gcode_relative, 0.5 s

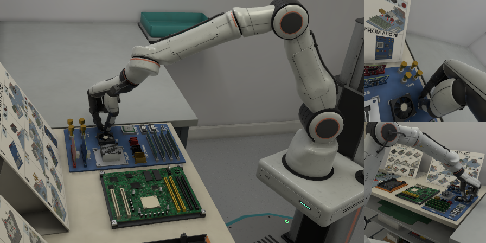R 587 -431 29, 0 1 -100, 34 -94 -1, 0, tips 22 52 177, 23 80 178, 9 65 89, -15 61 79, -31 60 72. Base. Camera 1209 690 791, -56 -66 -49, -80 60 11

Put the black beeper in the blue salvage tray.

G91 G1 X0.0 Y0.0 Z0.0 A0.0 B0.0 C0.0 S3.7
M100 (thumb) -1.2 -11.8 2.5
M100 (index) -1.6 10.8 2.5
